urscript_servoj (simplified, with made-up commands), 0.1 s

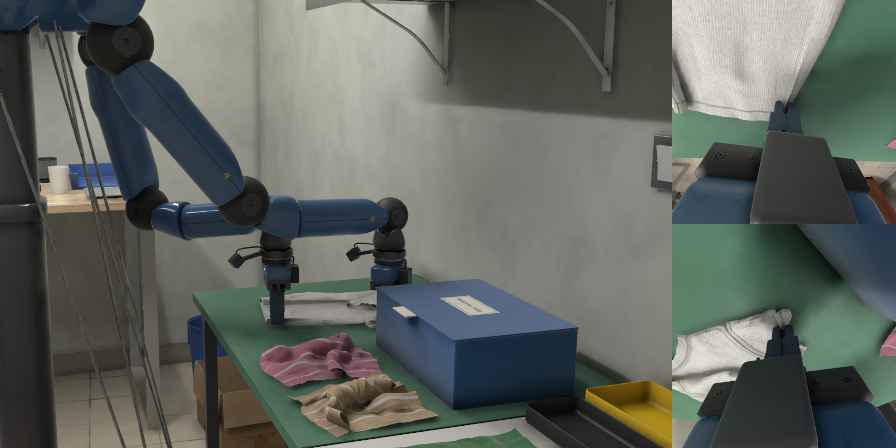R joints -7 31 57 0 -88 48, 612 -154 818, 0 0 -100, -66 -75 0, 5. L joints -41 10 88 0 -98 32, 394 -59 815, 0 0 -100, -16 -99 0, 4. Torso joints 718. Base. Camera -39 -1748 1334, 31 93 -18, 95 -32 0
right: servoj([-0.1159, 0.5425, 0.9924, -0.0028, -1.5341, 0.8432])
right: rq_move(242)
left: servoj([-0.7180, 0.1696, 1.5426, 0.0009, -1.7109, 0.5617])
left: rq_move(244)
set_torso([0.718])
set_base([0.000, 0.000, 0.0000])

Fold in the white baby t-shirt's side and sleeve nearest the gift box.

right: servoj([-0.1191, 0.5365, 1.0335, -0.0025, -1.5690, 0.8465])
right: rq_move(236)
left: servoj([-0.7164, 0.1672, 1.5564, 0.0007, -1.7221, 0.5608])
left: rq_move(245)
